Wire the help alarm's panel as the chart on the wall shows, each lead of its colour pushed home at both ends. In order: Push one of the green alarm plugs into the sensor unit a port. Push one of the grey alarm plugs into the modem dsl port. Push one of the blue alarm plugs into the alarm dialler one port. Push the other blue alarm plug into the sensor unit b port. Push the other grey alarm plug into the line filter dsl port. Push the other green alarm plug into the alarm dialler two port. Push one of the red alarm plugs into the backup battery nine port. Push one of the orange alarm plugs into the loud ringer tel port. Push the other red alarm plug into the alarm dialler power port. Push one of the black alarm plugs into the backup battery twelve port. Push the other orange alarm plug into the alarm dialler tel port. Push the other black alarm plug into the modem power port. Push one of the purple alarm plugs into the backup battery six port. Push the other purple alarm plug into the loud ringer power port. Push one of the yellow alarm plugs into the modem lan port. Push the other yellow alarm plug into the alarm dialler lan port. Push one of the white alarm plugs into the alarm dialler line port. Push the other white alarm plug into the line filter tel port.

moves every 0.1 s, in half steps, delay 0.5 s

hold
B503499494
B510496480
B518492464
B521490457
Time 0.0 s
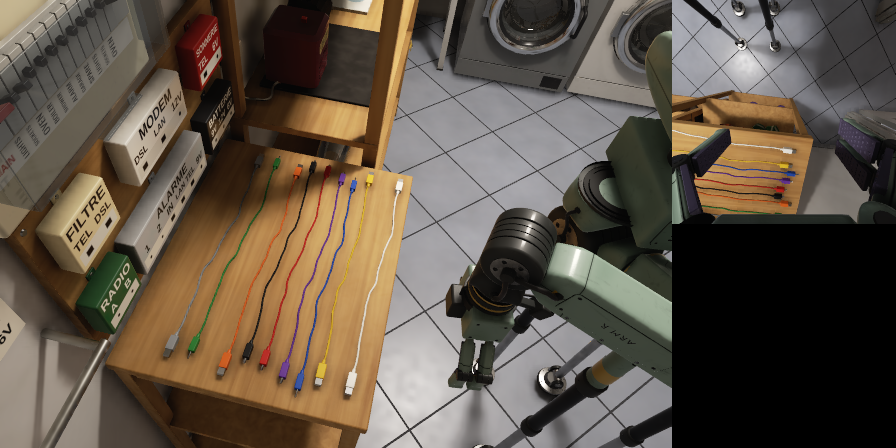C552 R558671327500600500491500400120e637635293

B519492462
B510496480
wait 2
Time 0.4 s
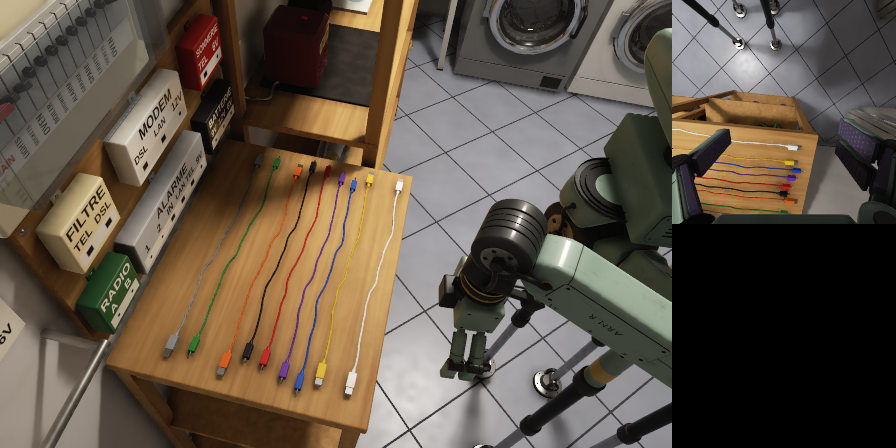C552 R554671333500600500487500401120e634635294

hold
hold
hold
hold
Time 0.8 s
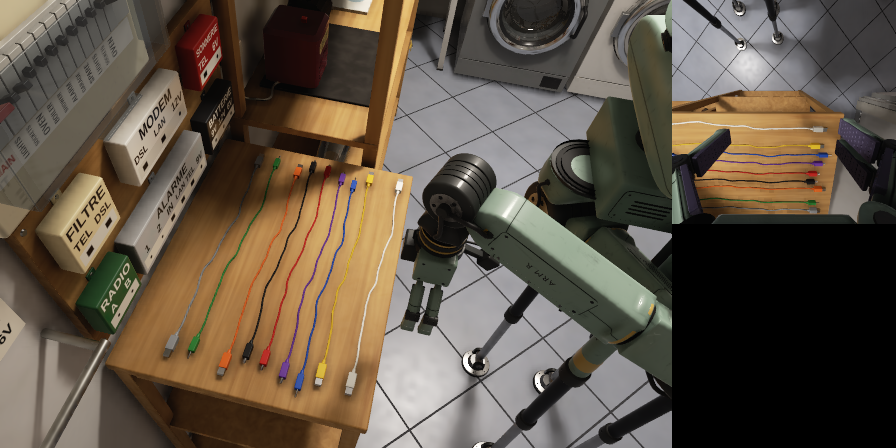C552 R544671348500600500478500402120e619635303

R498500512504498498460
R495500525511498493460
R492500548519496487460
R489498569528492482460
R488492594536486475460e435494503
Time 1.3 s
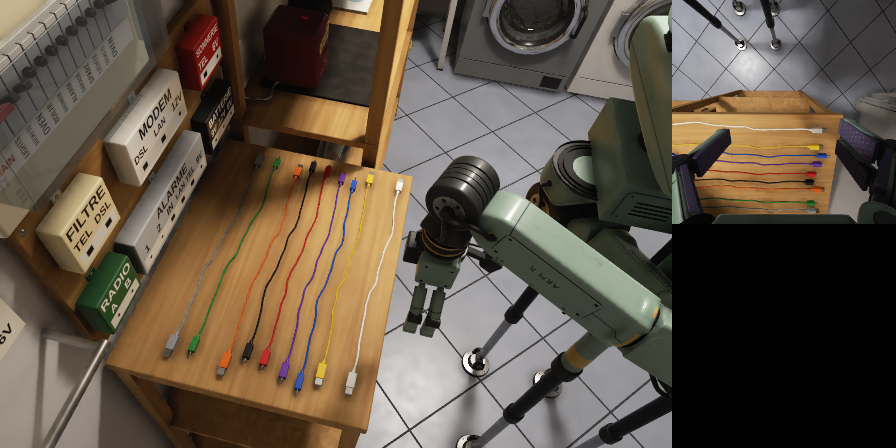C552 R545671347500600500479500402120e620635303

R487484613541482466460e424492507
R486474623542480459460e415490512
R486466626541476454460e412496515
R486458621536474450460e418498518
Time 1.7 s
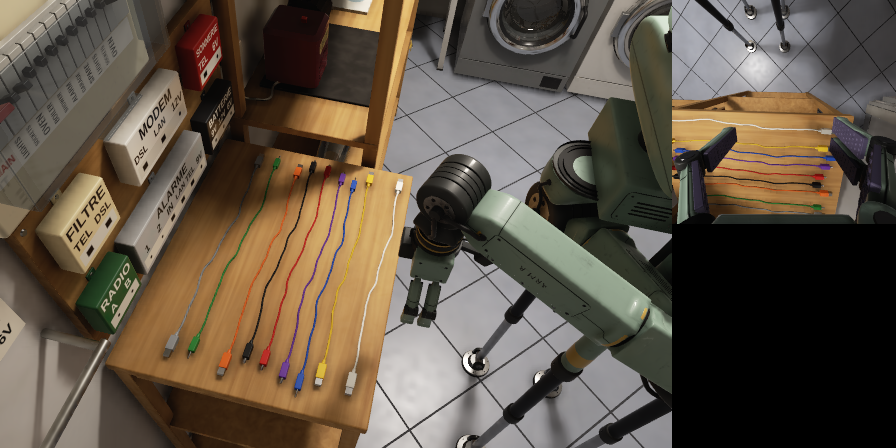C552 R544671352505600508481508402106e615635303

R486454618533472447462e420500522
R482452610526470449500e431498524
R479448607522468445500
R473448602517466444500e432526519
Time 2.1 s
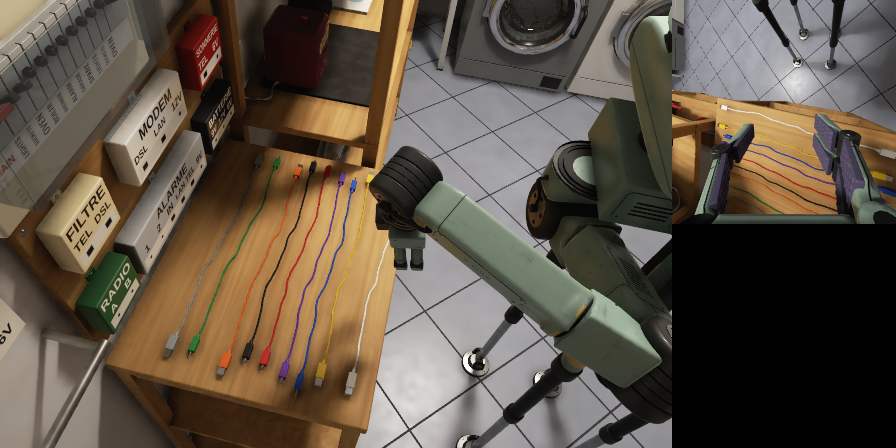C552 R541668375525590536498537407069e599633304

R469450594515466445500
R465454586510464444500
R460456583507462444500
R454462574505462447500e476488519
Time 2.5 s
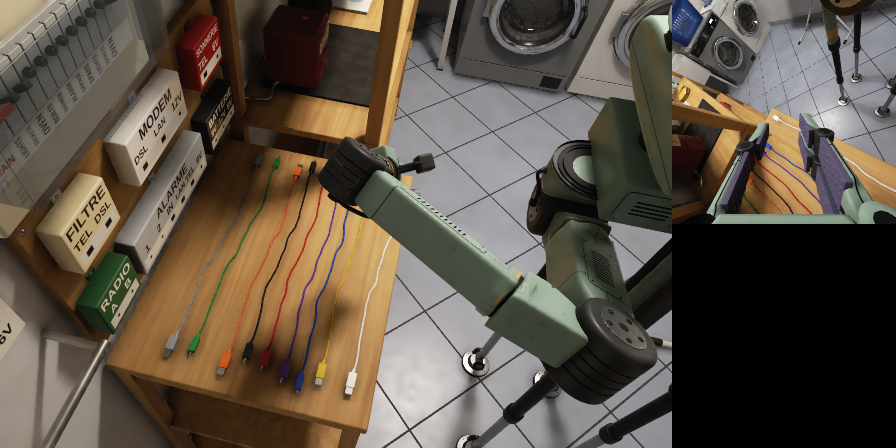C552 R538658399544566561532551421033e582632309

R451468566503460446500e484488516
R446472559501458446500e484508507
R443476554501458449500
R437480544502456450500
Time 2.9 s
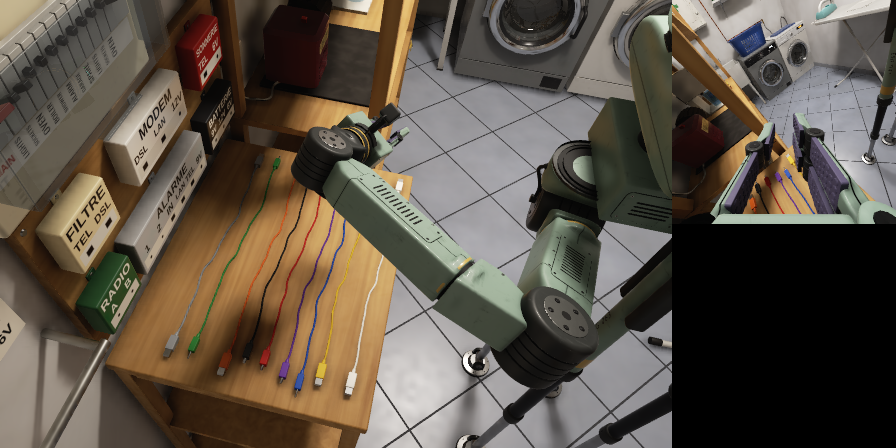C552 R532648420549540577569537437022e570635314

R435484535502454450500
R433484525504452451500
R429484517505450453500e514496493
R429486504507450457500
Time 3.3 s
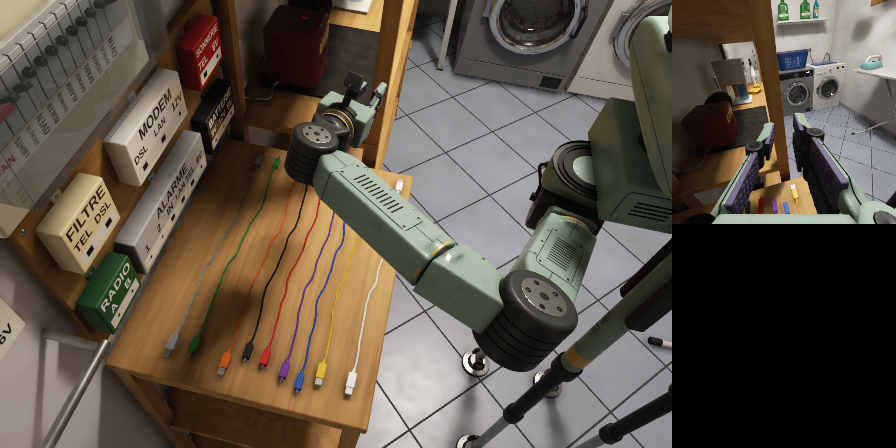C552 R521641434538521590592505461022e564634318

R425484493512448458500
R430482481515448460500
R432478470519446461500
R438474459522448464500
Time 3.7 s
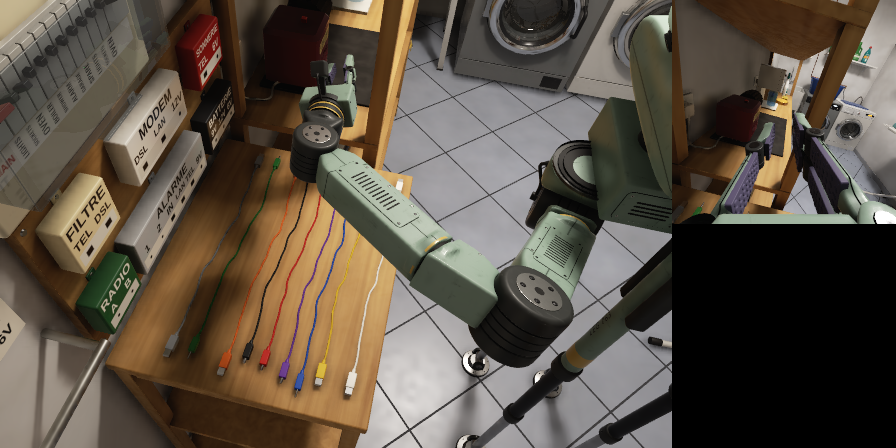C552 R508637443513510599595470491022e564632319

R440470450527448465500
R448466444533450470500
R454466436534450474500
R462462427539452475500
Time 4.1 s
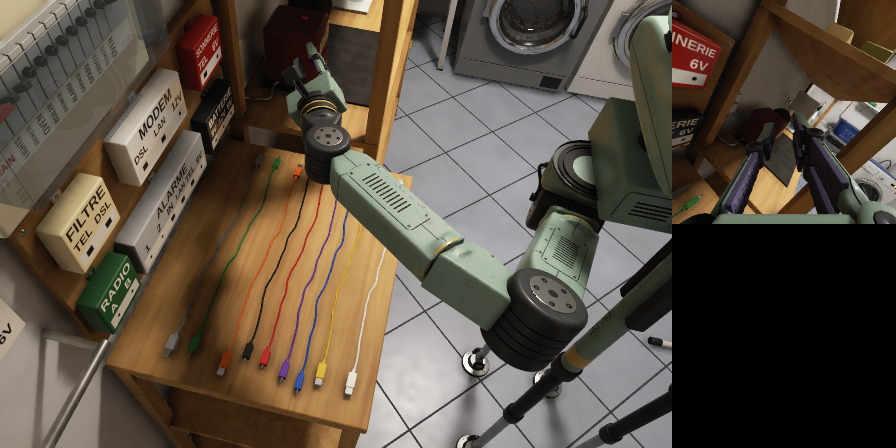C552 R495634443484504599582445516022e568631317

R470460423543454476500
R478462422548456480500
R484464419551458482500
R491466417554460485500
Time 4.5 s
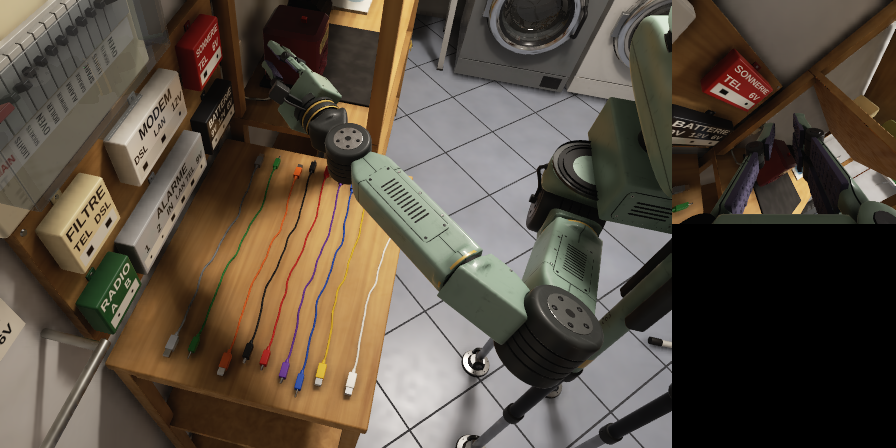C552 R480627433446496584552420530022e571636312

R498470421554464488500
R504476426556466486500
R507484428557468488500
R511490431559468489500
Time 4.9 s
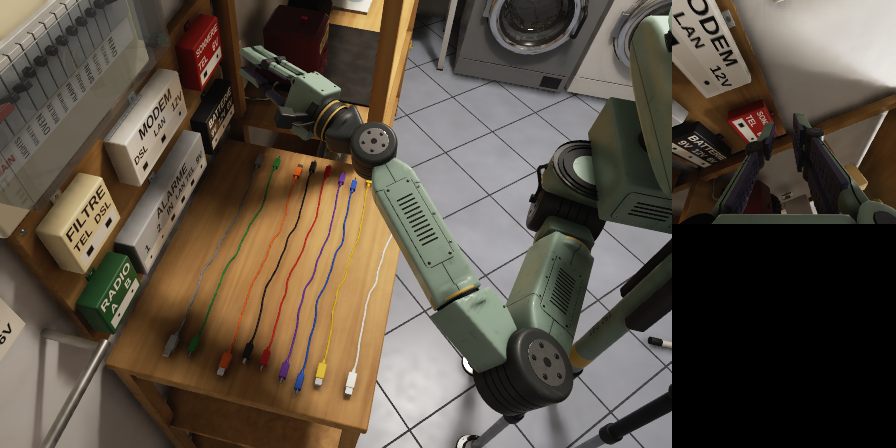C552 R474619417420486558528405516022e569656309

R512500435559468489500
R513508443560470487500e459520537
R516516449560470487500e459512537
R519526456558470486500e457508542
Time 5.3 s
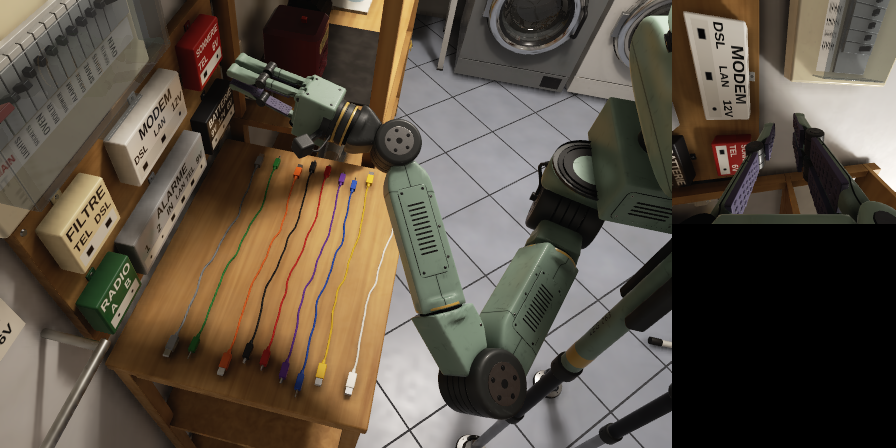C552 R473614401406480528516403483022e562674313

R521536465560470484500e455506545
R523546475559470482500
R524550484555470481500
R521540494540476483500
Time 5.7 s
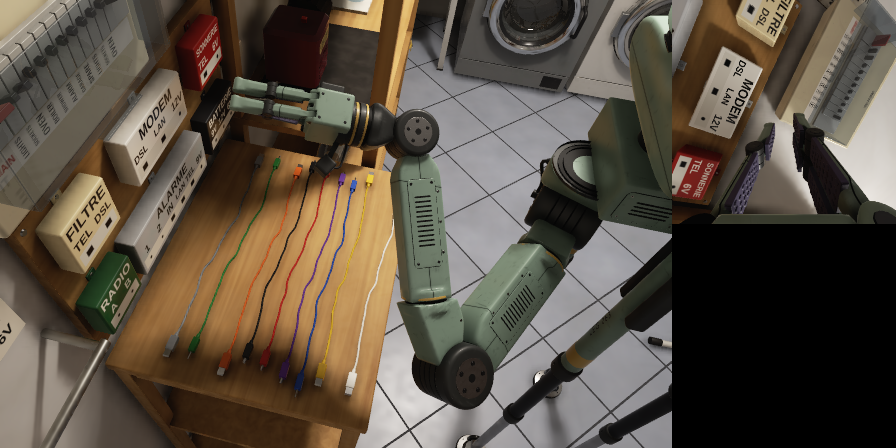C552 R475614387401483499515416447022e555681321

R517522504526486490500e493452496
R515518504519490493500e538380433
R514522499518488491500e548364426
R513526497517488488500e540392455
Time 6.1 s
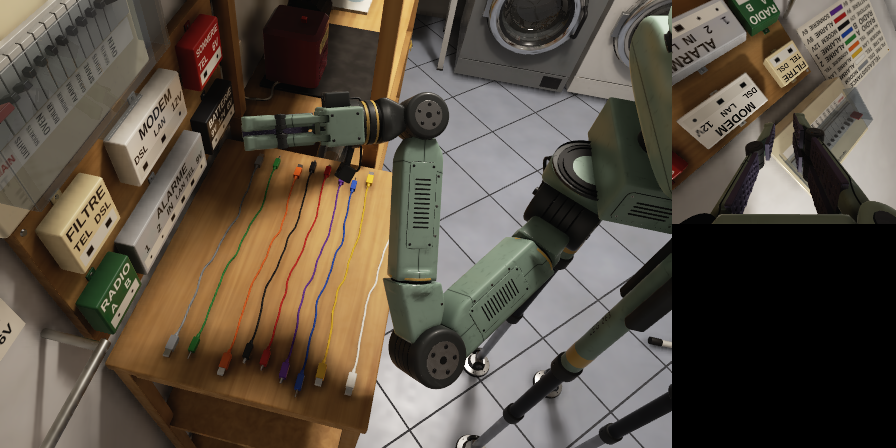C552 R479621380403501475520443420022e546683330

R512526505519490487500e530408476
R524536515525486482500e537378487
R541550523533478476500e540356502
R550554528533476473500e532376518
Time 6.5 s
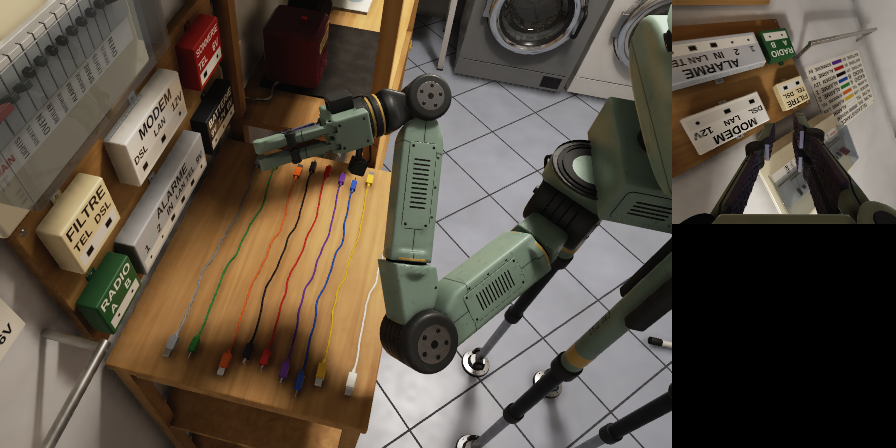C552 R483628380407515466526461412022e545673329

R549550532529478472500e517408527
R541538529523482475500e507436526
R529522521514488483500e500464518
R515512510508494491500e501484508
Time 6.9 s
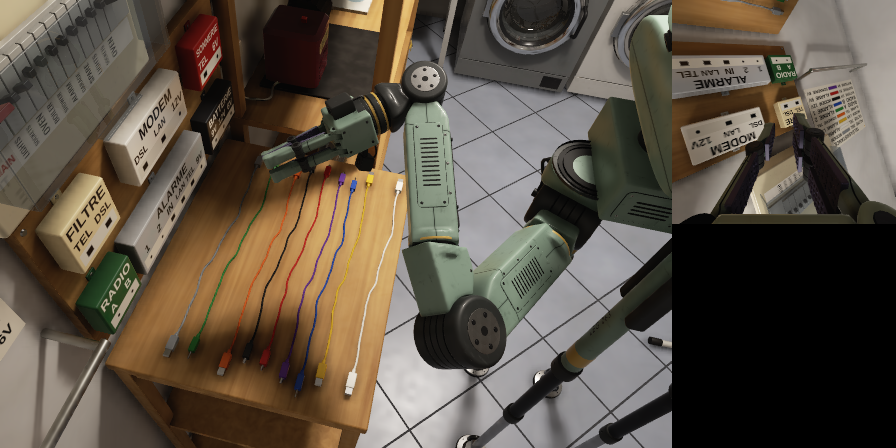C552 R486633380412527461531469410022e553649322

R506506505e502494501
hold
hold
hold
